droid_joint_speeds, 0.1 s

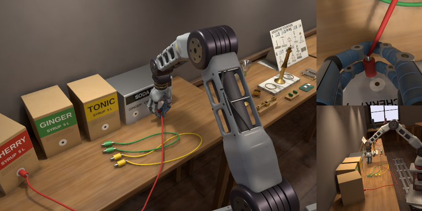R joints 83 39 90 0 48 -94, 358 -627 936, 1 -6 -100, 98 17 0, 0, tips 18 -3 146, 18 6 147, -18 15 146, -18 -14 146. Torso joints 405. Base. Camera 659 304 1682, -24 -77 -58, -95 30 0

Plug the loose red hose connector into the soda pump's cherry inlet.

[-0.01, 0.01, -0.02, 0.00, 0.01, -0.07, 1.00, 0.000, 0.000, 0.000, 0.000, 0.000, 0.000, 0.000, 0.000, 0.000, 0.000, 0.000, 0.000, 0.000, 0.000, 0.000, 0.00]
